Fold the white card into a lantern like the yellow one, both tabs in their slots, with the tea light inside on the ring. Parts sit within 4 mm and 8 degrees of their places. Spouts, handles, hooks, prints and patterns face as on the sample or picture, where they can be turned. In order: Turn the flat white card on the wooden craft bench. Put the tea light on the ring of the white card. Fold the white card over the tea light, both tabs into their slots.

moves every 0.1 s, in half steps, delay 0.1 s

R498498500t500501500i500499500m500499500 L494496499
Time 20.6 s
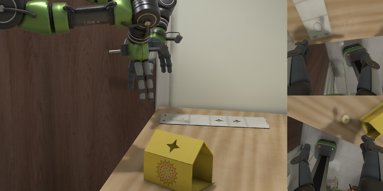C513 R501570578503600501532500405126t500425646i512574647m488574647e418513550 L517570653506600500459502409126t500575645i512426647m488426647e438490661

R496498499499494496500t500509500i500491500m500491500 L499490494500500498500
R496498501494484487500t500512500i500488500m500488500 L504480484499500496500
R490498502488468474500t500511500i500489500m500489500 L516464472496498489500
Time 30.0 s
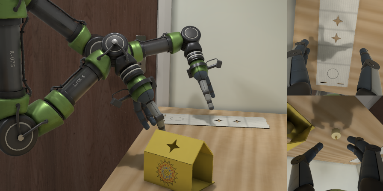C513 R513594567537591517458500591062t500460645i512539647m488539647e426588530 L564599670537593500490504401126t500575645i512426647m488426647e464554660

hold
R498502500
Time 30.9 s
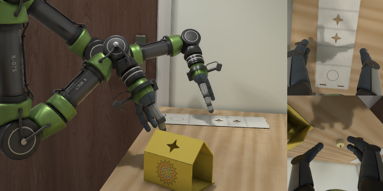C513 R516594569536591518455500589058t500462645i512537647m488537647e430589533 L564602670537593500490504401126t500575645i512426647m488426647e463555660

R578514561500478500500t500511498i500490499m500490499 L500558498
R567532551500482498500t500496500i500501500m500501500 L500548498
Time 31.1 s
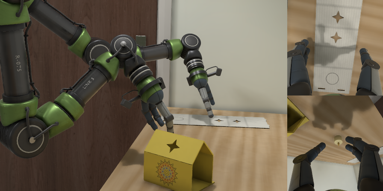C513 R523594574535591520450500586050t500467645i512534647m488534647e435589537 L564608670537593499490504401126t500575645i512426647m488426647e463555660

R547554538i500502500m500502500 L498532498
R531564523t500494501 L498522498
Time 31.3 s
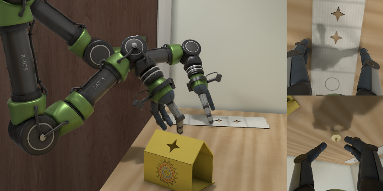C513 R529598579534591522445500583049t500466645i512533646m488533646e438588538 L565612670537593499489504401126t500575645i512426647m488426647e463555660

R518562513 L496512497
R511554508 L496508499
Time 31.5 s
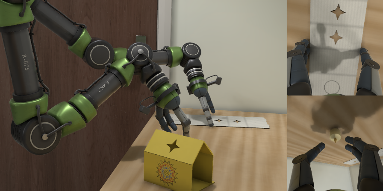C513 R531602580534591522444500583053t500464645i512534646m488534646e437588538 L565613670538593499489504401126t500576645i512426647m488425646e464555660

R507544505
R505534505
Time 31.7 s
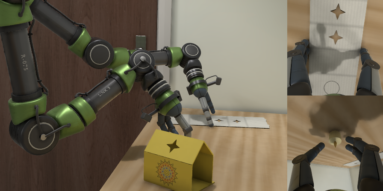C513 R532607581534591522444500583054t500464645i512535646m488535646e437588538 L565613670538593499489504401126t500576645i512426647m488425646e464555660

R504522503 Lm500502501
Lt500498501
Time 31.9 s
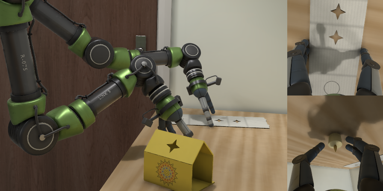C513 R532609581534591523444500583054t500464645i512535646m488535646e436589538 L565613670538593499489503401126t500576645i512426647m488425646e464555660

hold
hold
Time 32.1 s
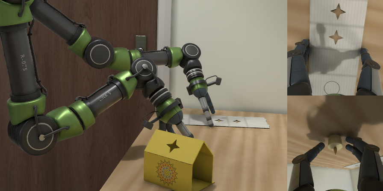C513 R532610581534591523444500583054t500464645i512535646m488535646e436589538 L565613670538593499489503401126t500576645i512426647m488425646e464555660

Lm500503501
hold
Lt500497501
Rt500504500i500496500m500496500 L496506497
Rt500512500i500488500m500488500 L495506491502492502500m500503501
Rt500512500 L491506480502484502500
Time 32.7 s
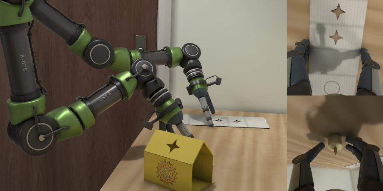C513 R532610581534591523444500583051t500466645i512533647m488533647e436589537 L565613670538593499489503401126t500576645i512426647m488425646e464555660

Rt500504499i500497499m500497499 L486506470501472504500m500504502
Rt500502500i500498500m500498500 L480506460501462504500t500497501
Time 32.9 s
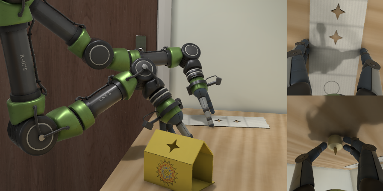C513 R532610581534591523444500583034t500474645i512525647m488525647e436589538 L564613669537593501494503400126t500575645i512426647m488425646e462558659

Rt500503500i500498500m500497500 L474506456501456506500m500505502
Rt500509498i500493499m500493499 L468506457499452506500
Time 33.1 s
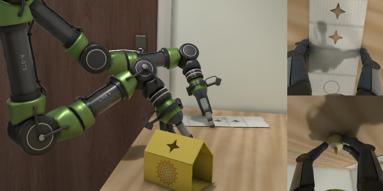C513 R532610581534591523444500583035t500474645i512526646m488526646e436589538 L563613666536593505504503400126t500574645i512426647m488424646e458562656

Rt500513496i500490497m500490497 L466506460499450506500m500506502
R498498500m500490497 L463506466499450506500
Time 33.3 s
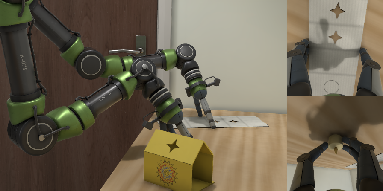C513 R532610581534591523444500583031t500476645i512524646m488524646e436589538 L561613663533594509518503402126t500574645i512426647m488424646e455566652

R498484500t500512496i500490497m500489497 L460506472499450504500t500498501
R498468500 L457506475499450504500
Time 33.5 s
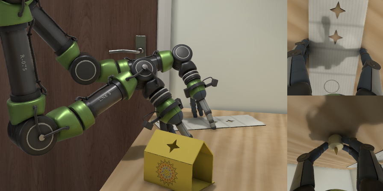C513 R532610581534591523444500583030t500477645i512523646m488524646e436589538 L558613660531594513531503405126t500575645i512426647m488425646e451570650

R500452500 L454506481497450504500t500498502m500507503
R498444500 L452506484497450506500
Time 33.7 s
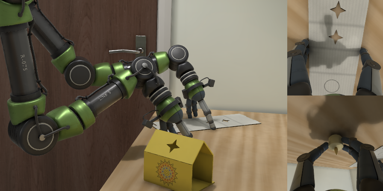C513 R532607581534591523444500583030t500477645i512523646m488524646e437588538 L554613658527595517547503412126t500576645i512426647m488425646e447573648

R498444500 L449506488497450506500
R498452500 L447506492497450506500
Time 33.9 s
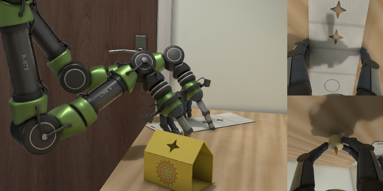C513 R532602581534591523444500583030t500477645i512523646m488524646e439588539 L550613658523595520558503419126t500577645i512426647m488426647e443575646

R500466500 L444506495497450504500
L443506499495448503500
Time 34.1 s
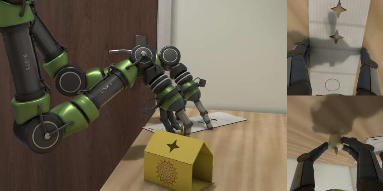C513 R532599581534591523444500583030t500477645i512523646m488524646e440588540 L547613657520595522566503425126t500577645i512426647m488426647e440577644

L441506501495448503500t500495502
L441508503496448501500
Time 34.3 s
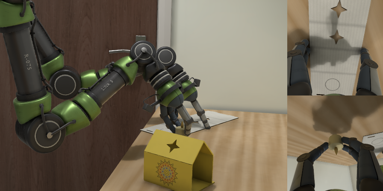C513 R532598581534591523444500583030t500477645i512523646m488524646e440588540 L542613657515596524578503438126t500577645i512426647m488426647e436579643

L438508507496450501500t500495501
L438508511496450501500t500495501
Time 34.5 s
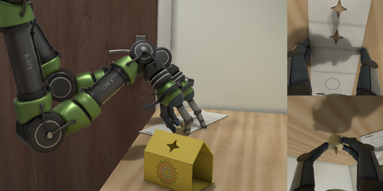C513 R532598581534591523444500583030t500477645i512523646m488524646e440588540 L539613658513596524585502447126t500576646i512426647m488426647e433581642

L437508513496450501500t500495501
L435506514496448501500m500506502
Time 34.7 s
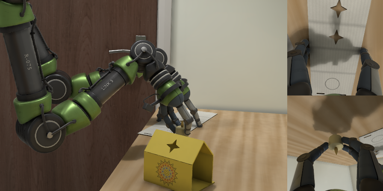C513 R532598581534591523444500583030t500477645i512523646m488524646e440588541 L534613658509596525591502458126t500576645i512426647m488426647e430582641

L437506517496450501500t500495502
L439506517496454499500
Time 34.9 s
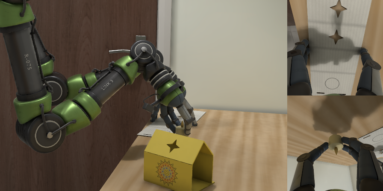C513 R532598581534591523444500583030t500477645i512523646m488524646e441588540 L528613660504597525597503475126t500576645i512426647m488426647e426584641

L447506514498462500500
R497498504500498500500 L458502512498470500500
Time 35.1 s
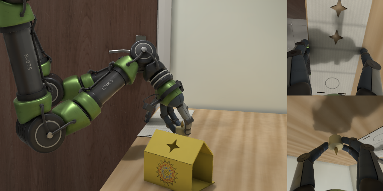C513 R532598581534591523444500583030t500477645i512523646m488524646e441588540 L524613661502597524599502484126t500576645i512426647m488426647e423585640

R493496519500494500500 L472484508t500494503
R490494541500488500500 L485466504496492501500
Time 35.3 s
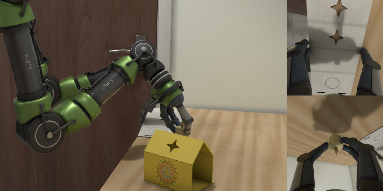C513 R532598582534591523443500582030t500477645i512523646m488524646e441588541 L521613662500597524600502492126t500575645i512426647m488426647e422585640

R481498572500480500500 L490454498479508495500
R471506599500472500500 L488452496459522490500t500499500m500501500
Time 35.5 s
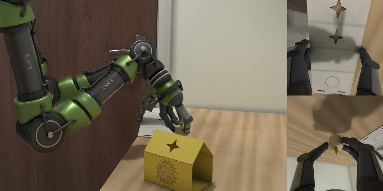C513 R531597587533591524440500580030t500477645i512523646m488524646e441588542 L520610662500598521600501492125t500571647i512426647m488431648e422585641

R462516618500466500500 L471470502446538482500t500503499m500496499
R458520627498464500500 L454490509441550475500t500504498m500495498
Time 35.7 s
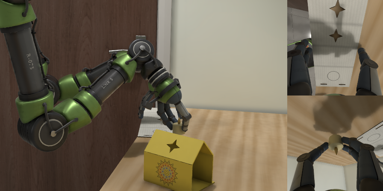C513 R528599596531591527433501574030t500477645i512523646m488524646e441587544 L519607661505600507599496484126t500571647i512426647m488430648e421585643

R461514634498464500500 L437512515443556465500
R465506634500466500500 L426524519448556456500t500502499
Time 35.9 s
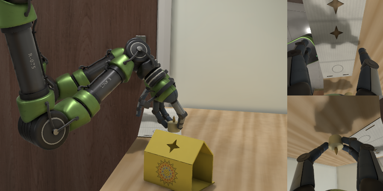C513 R525600607528592529426501567030t500477645i512523646m488524646e442587547 L515607662513599489594484470126t500574646i512426647m488427647e415587645

R468506631502468500500 L424530521454548442500
R467514620504472501500 L426532521458540431500
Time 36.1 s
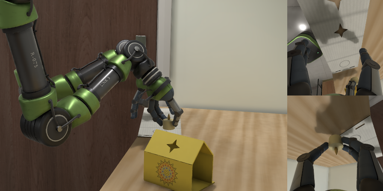C513 R523600615526592531421501562030t500477645i512523646m488524646e444586551 L510609663521595477588472462126t500574646i512426647m488426647e408588645

R471524593504478501500 L434528522464524422500
R476530561502484500500 L441522527468510416500
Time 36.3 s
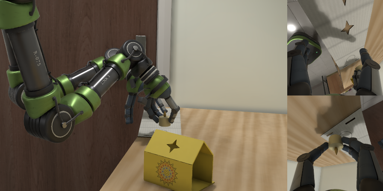C513 R520602625523591533417501555030t500477645i512523646m488524646e444585554 L504612665535586463576451457126t500575645i512426647m488426646e401589642

R487524530 L452514535475492415500
R492514511 L463508545478478418500
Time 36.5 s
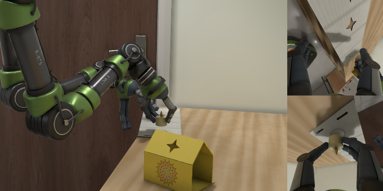C513 R518604630521591534414501552030t500477645i512523646m488524646e444585555 L500614667552572455561431461126t500575645i512426647m488426646e396589639

L469504558480466420500
L473500573481456424500
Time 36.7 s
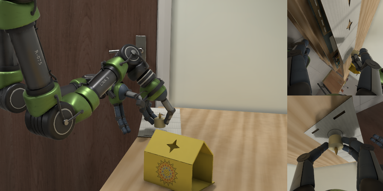C513 R518606631521591535414501551030t500477645i512523646m488524646e444585555 L497614672574551456542414471126t500575645i512426647m488426646e394589636

L474500589482446430500
L476502602481438438500
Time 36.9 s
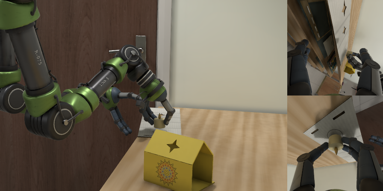C513 R518606631521591535414500551030t500477645i512523646m488524646e444585555 L496614676585536461530407479126t500575645i512426647m488426646e393589634

L485510609480434446500
L495516611480436456500
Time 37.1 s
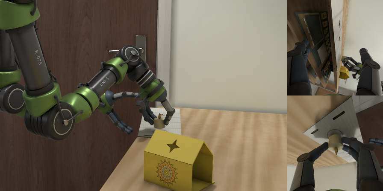C513 R518606631521591535414500551030t500477645i512523646m488524646e444585554 L494613685595519475516402488126t500575645i512426647m488426646e393589635

L512520591485448469500
L523520562489464482500
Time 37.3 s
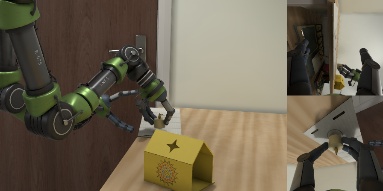C513 R518606631521591535414500551030t500477645i512523646m488524646e444585554 L494615697600504495504400497126t500575645i512426647m488426646e395589637

L523512532493480491500
L514506512
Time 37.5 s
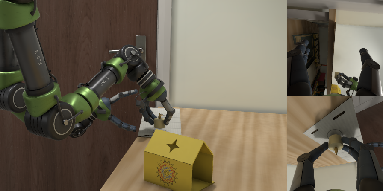C513 R518606631521591535414500551030t500477645i512523646m488524646e444585554 L496616700600501502501400499126t500575645i512426647m488426646e397589640

hold
hold
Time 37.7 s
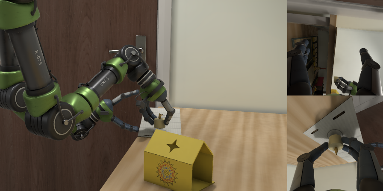C513 R518606631521591535414500551030t500477645i512523646m488524646e444585554 L497617701600500504500400500126t500575645i512426647m488426646e397589640

hold
hold
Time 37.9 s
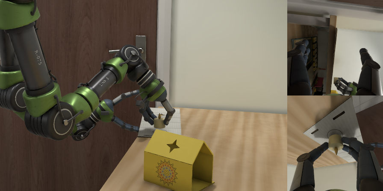C513 R518606631521591535414500551030t500477645i512523646m488524646e444585554 L497617701600500504500400500126t500575645i512426647m488426646e397589640

hold
R500498498
L501498496
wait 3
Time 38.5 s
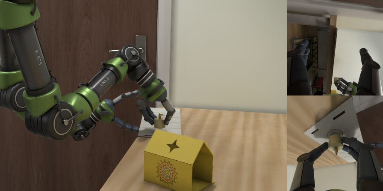C513 R518606631521591535414500551030t500477645i512523646m488524646e444585555 L497617701600500504500400500126t500575645i512426647m488426646e397589640

R500510498 L505498497500498500500t500496500i500504500m500505500
R502520500 L510496498t500488500i500512500m500512500
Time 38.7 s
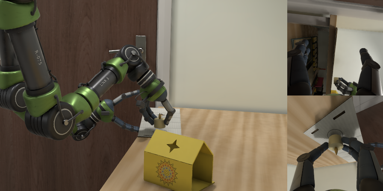C513 R518606631521591535414500551030t500477645i512523646m488524646e444585555 L498617701600500504500400500126t500574646i512427647m488427647e397589640

R502524500 L510496498t500488500i500512500m500512500
R500520500 Lt500489500i500511500m500511500
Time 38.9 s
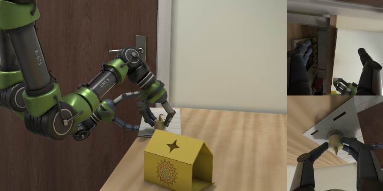C513 R518608631521591535414500551030t500477645i512523646m488524646e444585554 L499617701600500505500400500111t500565646i512436647m488437647e397589640

Lt500489500i500511500m500511500
R498506498 L500498498t500489500i500511500m500512500
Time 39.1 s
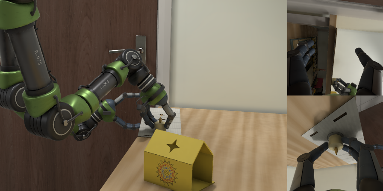C513 R519610631521591535414500551030t500477645i512523646m488524646e443585554 L499617701600500505500400500100t500559646i512442647m488442647e397589640

Lt500489500i500511500m500511500
Lt500489500i500511500m500511500
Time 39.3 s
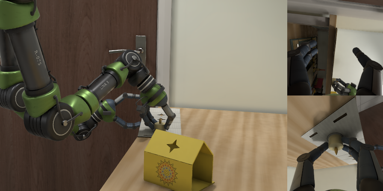C513 R518610631521591535414500551030t500477645i512523646m488524646e443585554 L499617701600500505500400500086t500552646i512449647m488450647e397589640

Lt500489500i500511500m500512500
Lt500489500i500511500m500512500
